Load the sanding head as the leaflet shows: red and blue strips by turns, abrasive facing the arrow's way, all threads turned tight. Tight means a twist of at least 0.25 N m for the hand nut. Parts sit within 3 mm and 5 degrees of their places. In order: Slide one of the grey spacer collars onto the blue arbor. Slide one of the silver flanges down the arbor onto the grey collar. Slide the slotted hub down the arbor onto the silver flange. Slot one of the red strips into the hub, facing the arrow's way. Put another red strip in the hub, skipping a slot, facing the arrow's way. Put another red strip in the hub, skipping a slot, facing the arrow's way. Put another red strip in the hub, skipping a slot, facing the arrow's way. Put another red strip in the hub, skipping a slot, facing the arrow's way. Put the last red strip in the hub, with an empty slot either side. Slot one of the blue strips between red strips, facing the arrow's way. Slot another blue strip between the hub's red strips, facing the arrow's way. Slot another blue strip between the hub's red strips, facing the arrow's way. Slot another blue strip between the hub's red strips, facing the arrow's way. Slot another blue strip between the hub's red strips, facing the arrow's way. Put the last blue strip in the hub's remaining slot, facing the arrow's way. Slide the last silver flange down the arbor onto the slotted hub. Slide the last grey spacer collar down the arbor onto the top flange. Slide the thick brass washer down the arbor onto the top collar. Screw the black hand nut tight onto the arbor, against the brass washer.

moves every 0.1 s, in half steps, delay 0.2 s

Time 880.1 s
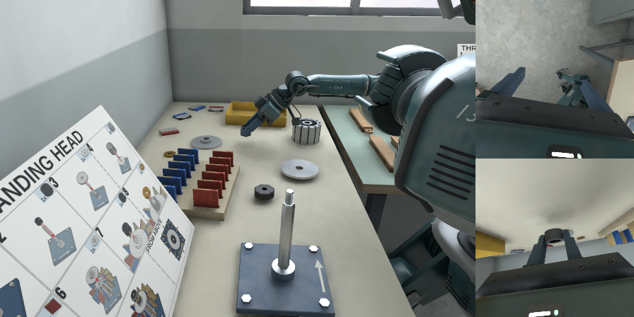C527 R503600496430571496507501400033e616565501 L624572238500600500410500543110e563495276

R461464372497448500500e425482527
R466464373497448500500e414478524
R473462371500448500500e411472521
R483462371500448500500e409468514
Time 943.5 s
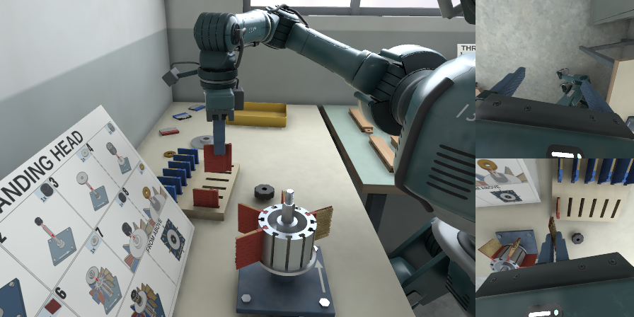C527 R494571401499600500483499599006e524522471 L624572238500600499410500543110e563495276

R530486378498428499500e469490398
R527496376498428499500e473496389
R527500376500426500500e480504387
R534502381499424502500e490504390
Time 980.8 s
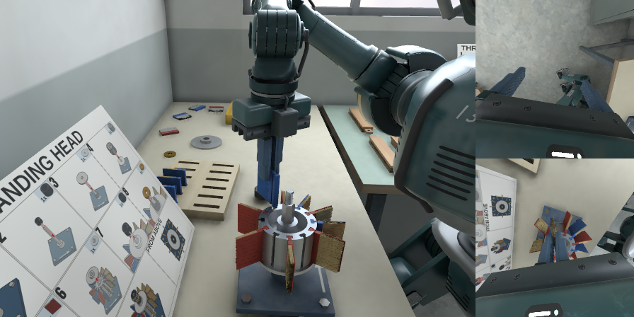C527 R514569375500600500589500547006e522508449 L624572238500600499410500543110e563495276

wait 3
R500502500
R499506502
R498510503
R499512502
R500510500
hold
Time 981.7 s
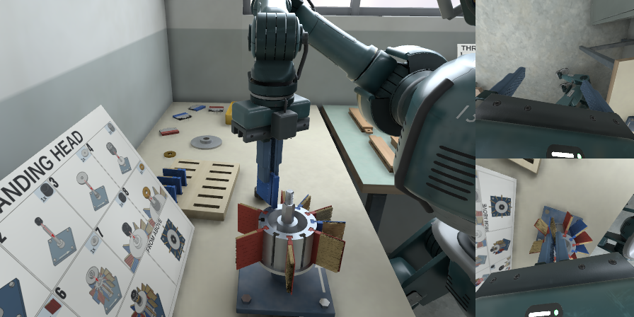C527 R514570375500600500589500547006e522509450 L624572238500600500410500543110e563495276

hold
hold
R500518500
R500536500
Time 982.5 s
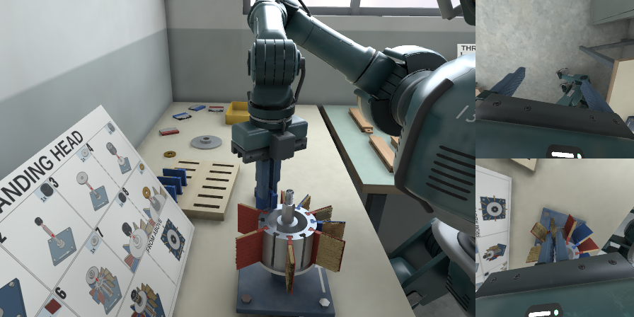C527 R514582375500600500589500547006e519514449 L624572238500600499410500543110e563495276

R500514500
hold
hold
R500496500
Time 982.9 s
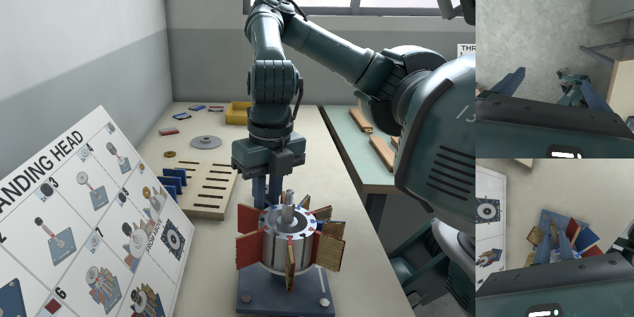C527 R514586375500600500589500547019e518515448 L624572238500600500410500543110e563495276

R500480500e507484501
R498464503
R482456519500490500500
R463454540500478500500
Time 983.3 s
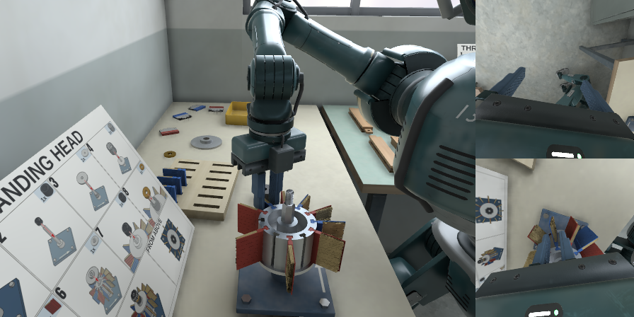C527 R514581376500600500589500547019e519513449 L624572238500600499410500543110e563495276

R438472568500464500500
R419494589500452500500
R410504597500446500500
R409504599500446500500e515532558
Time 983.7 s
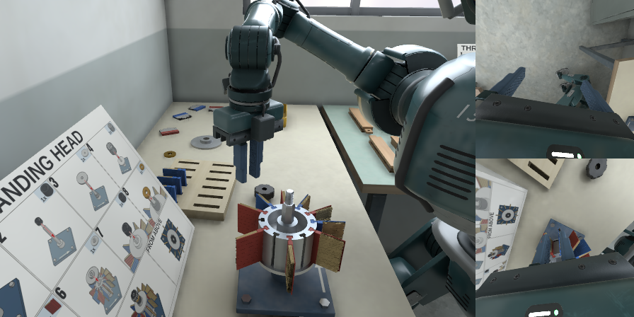C527 R504575387500600500577500564019e521514457 L624572238500600500410500543110e563495276

R410504600500446500500e515526545
R411508598502446501500
R414524592502450501500
R421540586502458501500
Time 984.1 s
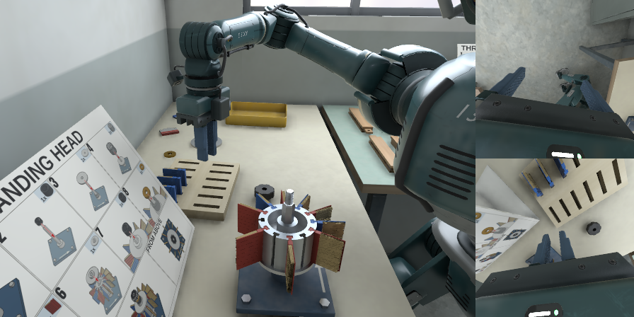C527 R484576409500600499545501589019e524522471 L624572238500600500410500543110e563495276

R435556571502470501500
R450564553502482501500
R465554534502490501500
R479536519502494501500
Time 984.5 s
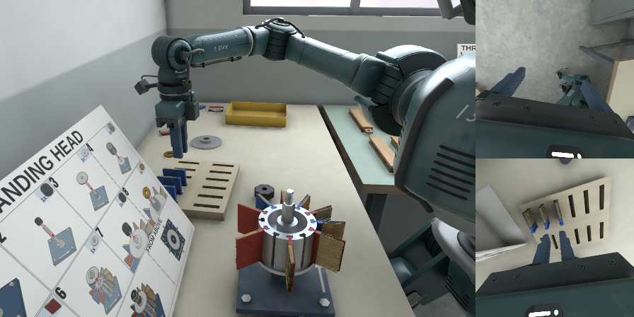C527 R468586426500600500519500598019e524530475 L624572238500600499410500543110e563495276

R491518508
hold
R500500500
hold
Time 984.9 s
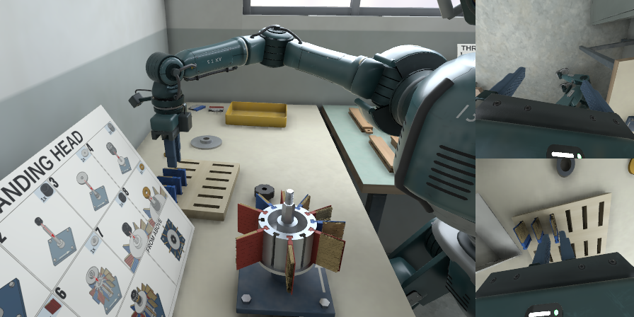C527 R464593430500600500515500599019e523534476 L624572238500600499410500543110e563495276

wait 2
R500516500
R503534500498500499500e500508503
R503538500e500510503
R500530500500500500481e500506500
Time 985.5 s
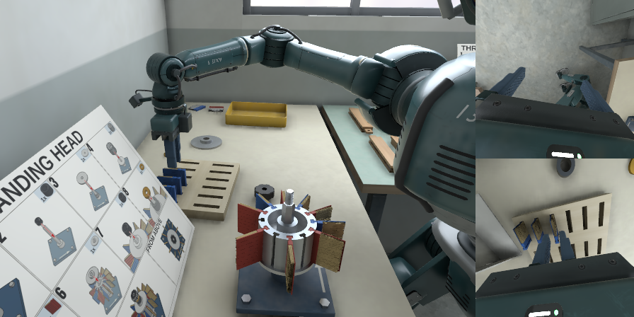C527 R464595430500600500515500599019e523535476 L624572238500600499410500543110e563495276

R500516500e500504500
hold
R500500500
hold
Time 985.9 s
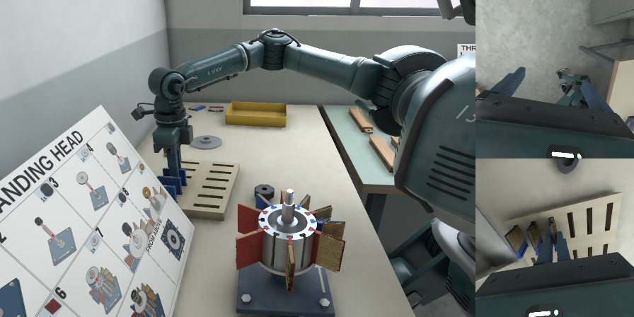C527 R464600430500600500515500599007e523536476 L624572238500600500410500543110e563495276

hold
R500498500
R500484500
R500468500
R500452500
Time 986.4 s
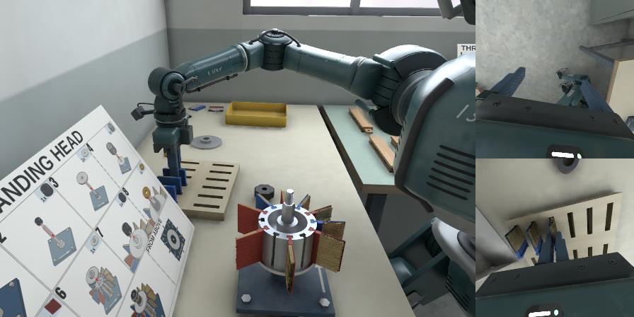C527 R464600430500600500515500599006e523536476 L624572238500600499410500543110e563495276

R500440500
R505420491
R514408476
R532418447500498500500
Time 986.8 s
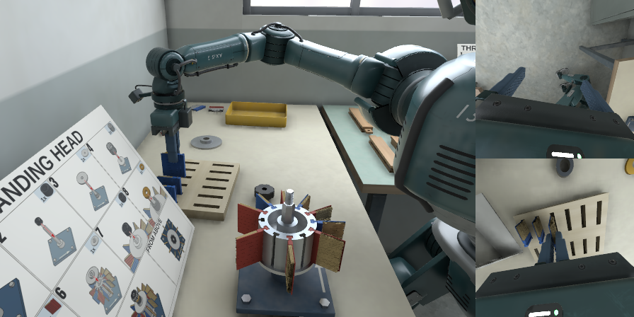C527 R465588430500600500515500599006e524533476 L624572238500600499410500543110e563495276

R549436419500496500500e497460475
R559450404500496500500e493460467
R563460399498496499500e488468460
R564474397498496499500e486474453
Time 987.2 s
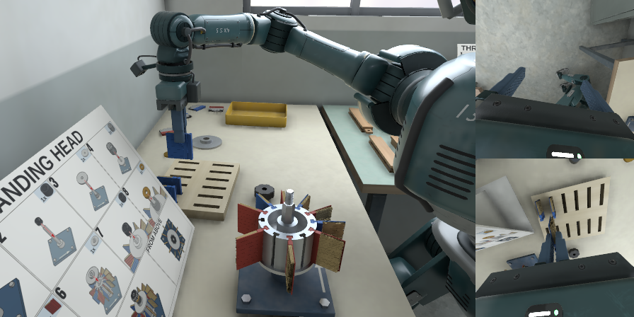C527 R473571416499600500513500599006e524525472 L624572238500600499410500543110e563495276

R562486396500496500500e484476446
R564494395500494500500e483480441
R565500396498494499500e483482435
R565504396498494499500e485484429
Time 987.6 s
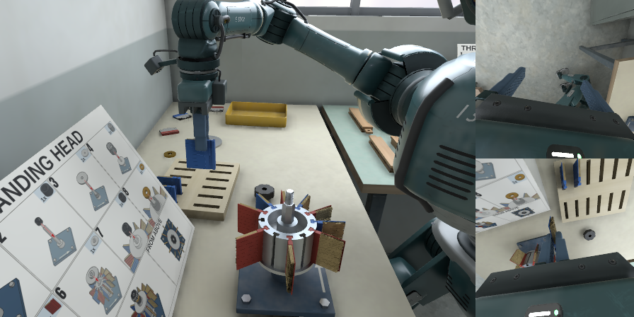C527 R487566393499600500510500599006e521518462 L624572238500600499410500543110e563495276

R563504399e487484423
R553504414500496500500e491488431
R542502431e495492442
R526508454498498499500e497498462
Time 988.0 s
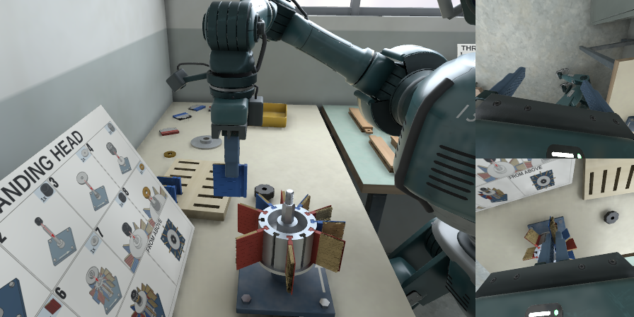C527 R502567369500600501506499600006e517514442 L624572238500600499410500543110e563495276

R513514477498498499500
R506512492
hold
hold
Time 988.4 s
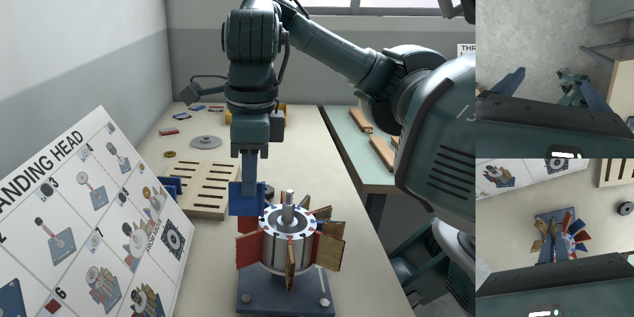C527 R506569363500600500505500600006e517513437 L624572238500600500410500543110e563495276

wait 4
R499502502
R497506500500498500500
R500510500
R500512500
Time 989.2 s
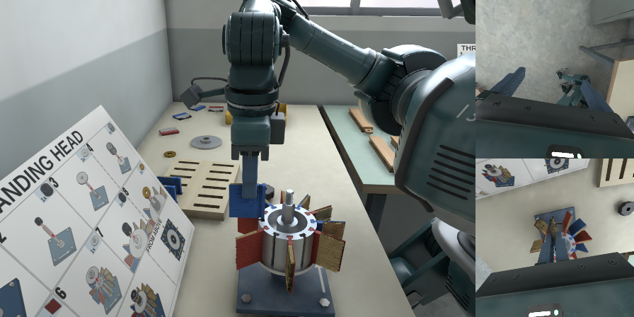C527 R506570363500600500504500600006e516514437 L624572238500600499410500543110e563495276

R500510500
hold
hold
hold
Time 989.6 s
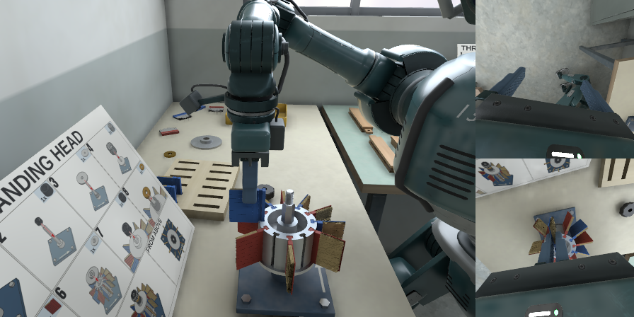C527 R506572363501600500504500600006e516515437 L624572238500600499410500543110e563495276

R500518500
R499536502500502503500
R499550502
R499554502500502500500
R499544502
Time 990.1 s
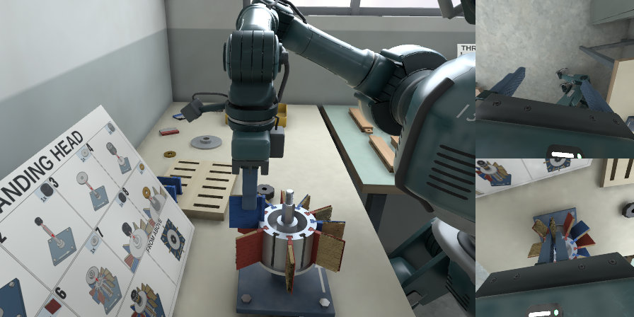C527 R506575363500600500504500600006e515516437 L624572238500600500410500543110e563495276

R499528502500500500513
R499514502
hold
hold
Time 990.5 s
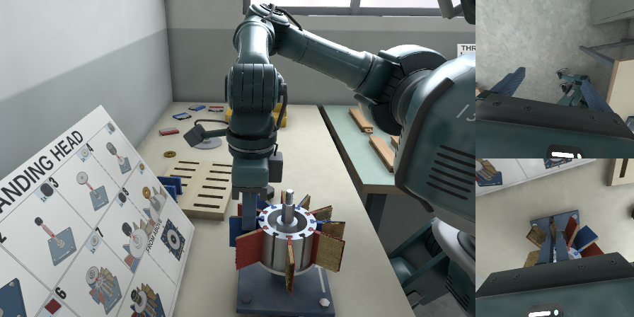C527 R506585363500600500505500600011e514521437 L624572238500600500410500543110e563495276

R501496498
R501482498
R498466503
R485454519500502500500
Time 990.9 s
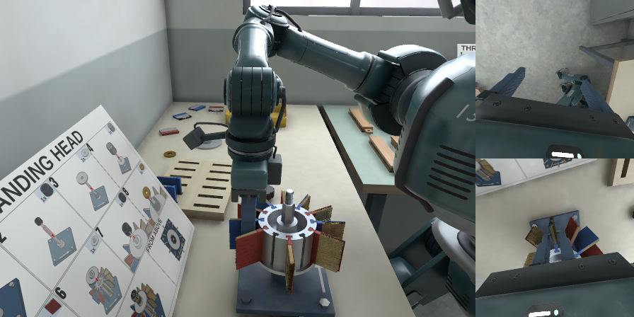C527 R506585363500600500505500600019e513521437 L624572238500600499410500543110e563495276

R469454542e513480536
R448472571500504500500
R430492595500506500500
R421504606500506500500
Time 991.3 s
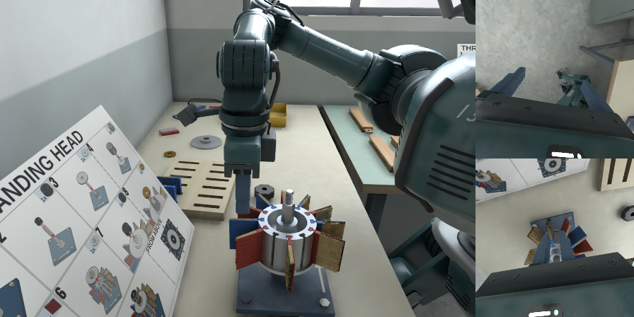C527 R503576367500600500506500600019e515517441 L624572238500600500410500543110e563495276

R420506607500506500500
R421504606502506501500e515516558
R422508604502506501500e515514548
R427524598e510522539
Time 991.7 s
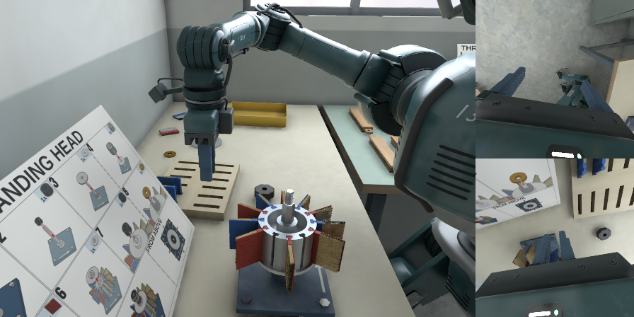C527 R486576390500600499511501599019e518522458 L624572238500600500410500543110e563495276

R433542590501504498500e506528531
R446556574
R458564556502502501500
R471554536
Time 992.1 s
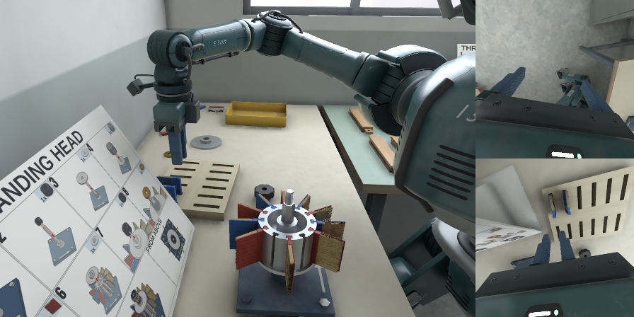C527 R468582413501600499515500599019e520528468 L624572238500600500410500543110e563495276

R483534522
R494516511
hold
hold
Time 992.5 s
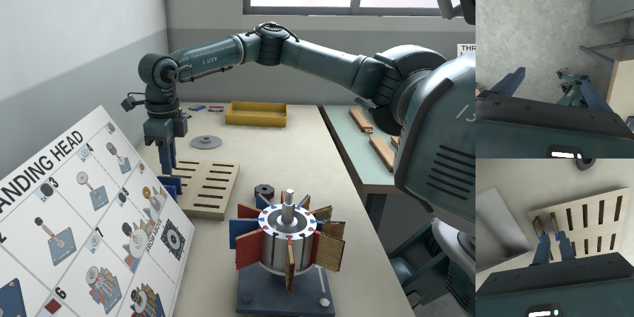C527 R463592421500600500515500599019e520533469 L624572238500600500410500543110e563495276

hold
hold
R500518500
R501534498
R501538498
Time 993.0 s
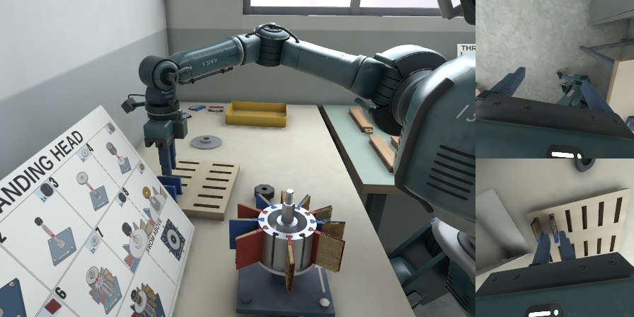C527 R463593421500600500515500599019e520533469 L624572238500600499410500543110e563495276

R498528499500500500481
R500516500
hold
hold
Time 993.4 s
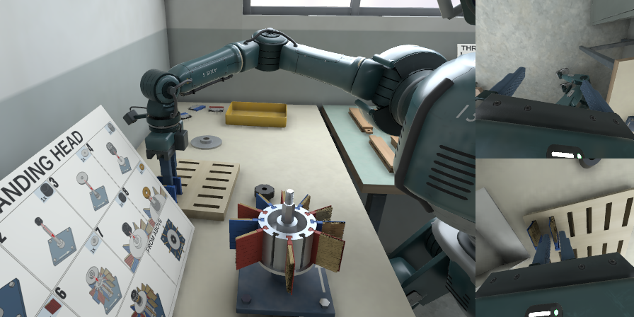C527 R463600421500600500515500599019e519536469 L624572238500600499410500543110e563495276

hold
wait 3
R500498500
R500484500
R500466500
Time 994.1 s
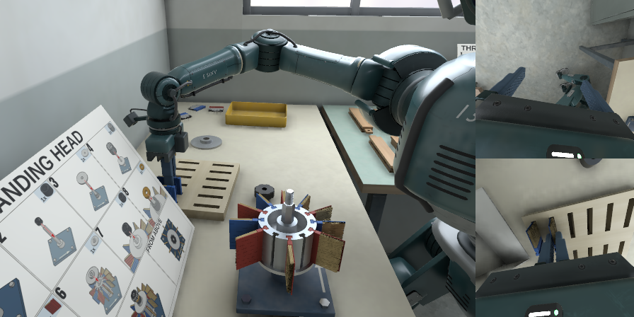C527 R463600421500600500515500599006e519536469 L624572238500600499410500543110e563495276

R500446500
R501430496
R511414483500492500500
R524406463500484500500e505452484
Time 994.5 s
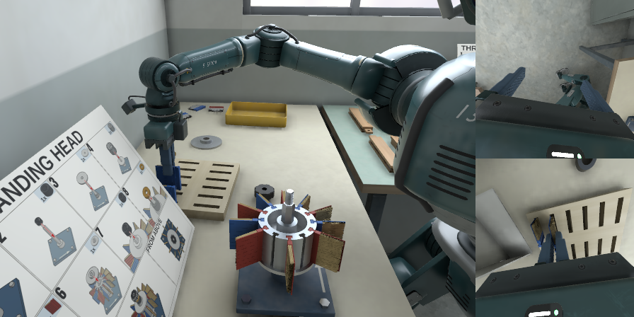C527 R463591421500600500515500599006e520533469 L624572238500600499410500543110e563495276

R544416435500472500500
R561436411500462500500
R570454400501456498500
R571464395500452497500
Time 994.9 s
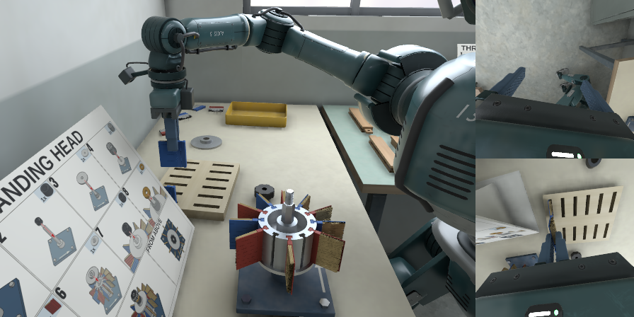C527 R470573410499600500499500600006e521524466 L624572238500600499410500543110e563495276

R569476391498452499500e486478440
R569490388498450499500e485480432
R568498386498450499500e484488423
R568500386500450500500e486492418
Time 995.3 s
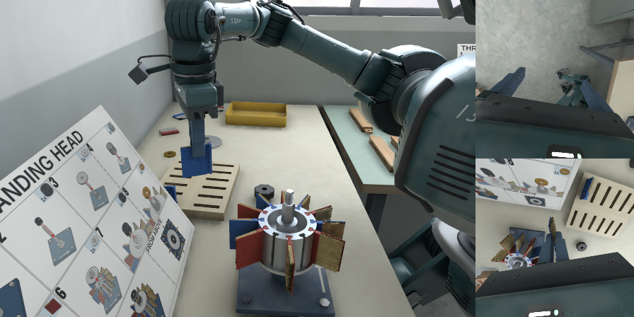C527 R486566386499600500463500593006e518519455 L624572238500600499410500543110e563495276

R567500387500450500500e490494410
R566500392498450499500e496496409
R567506413498456499500
R563510437500466500500
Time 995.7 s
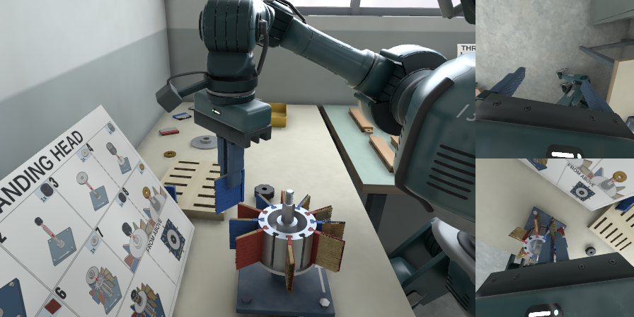C527 R501566361500600501431499572006e515516437 L624572238500600499410500543110e563495276

R543514465500478500500
R521518486498488499500
R510512497
hold
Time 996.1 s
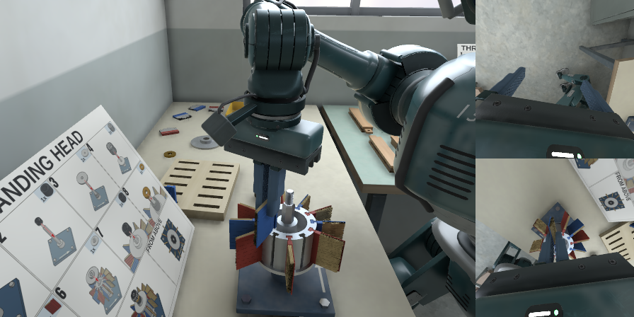C527 R512568349500600501416499554006e516517424 L624572238500600500410500543110e563495276

R500500500
hold
hold
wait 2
R500502500
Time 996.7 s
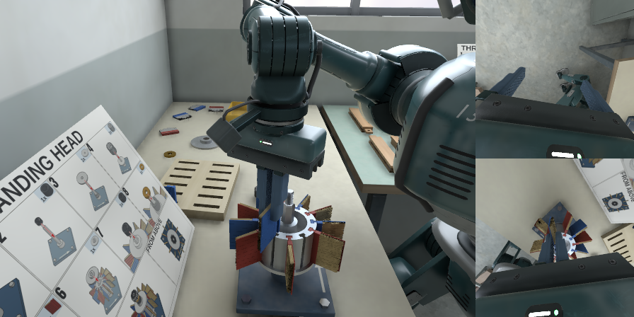C527 R513569349500600500416500554006e515518424 L624572238500600499410500543110e563495276

R499504502
R499508502500502500500
R499508502
R500508500
R500508500
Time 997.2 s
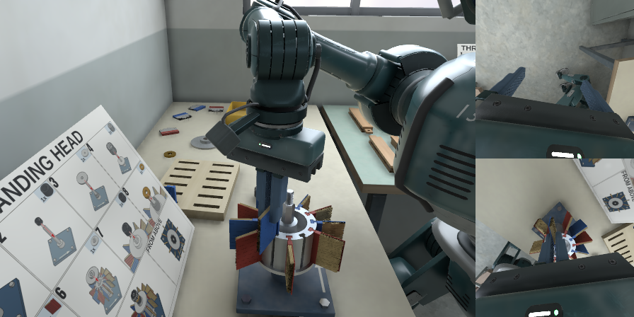C527 R513570350500600500416500554006e515518424 L624572238500600499410500543110e563495276

R500506500
hold
hold
R500518500
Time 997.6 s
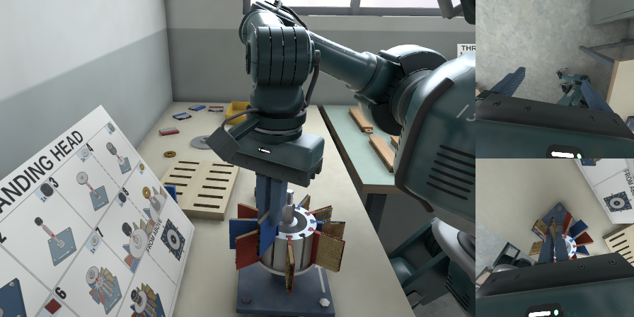C527 R513572350500600500416500554006e515519424 L624572238500600499410500543110e563495276

R500536500
R500548500
R500552500
R500544500
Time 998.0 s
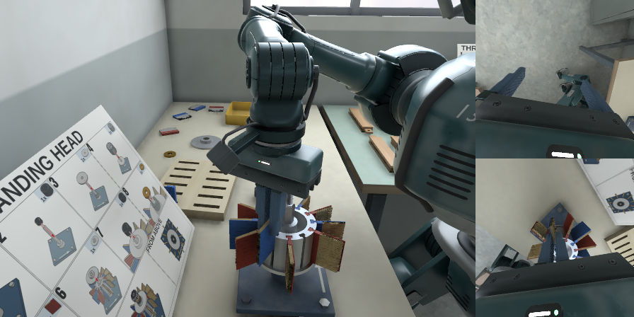C527 R513577350500600500416500554006e514521424 L624572238500600500410500543110e563495276

R500530500500500500513
R500514500
hold
hold
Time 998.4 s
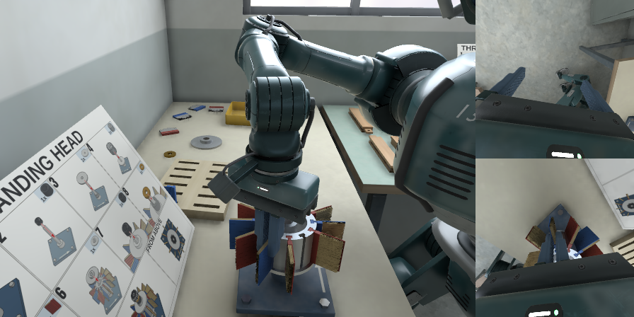C527 R513585350500600500416500554011e512525424 L624572238500600499410500543110e563495276

R500496500
R500484500
R496468502e508478503
R486452512500506500500
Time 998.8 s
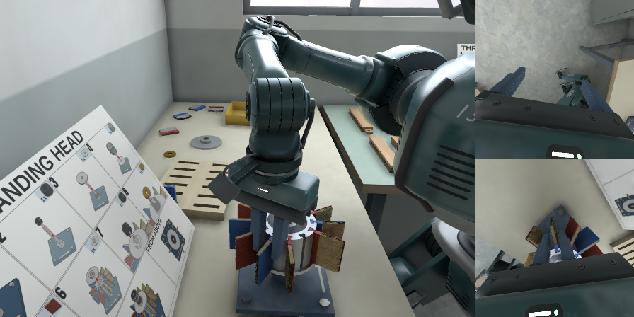C527 R513585350500600500416500554019e512525424 L624572238500600499410500543110e563495276

R470446528500514500500
R451464558500528500500
R439486587500544500500
R445500607500552500500
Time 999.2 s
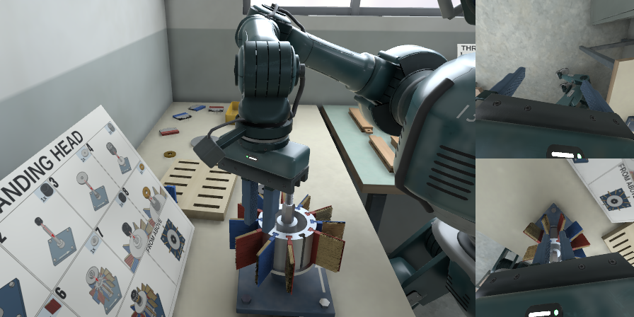C527 R506574356500600500423500564019e514520431 L624572238500600500410500543110e563495276

R458504617502556501500e516498605
R464504619502558501500e524498604
R464504619500558500500e529504598
R462506621500558500500e533512593
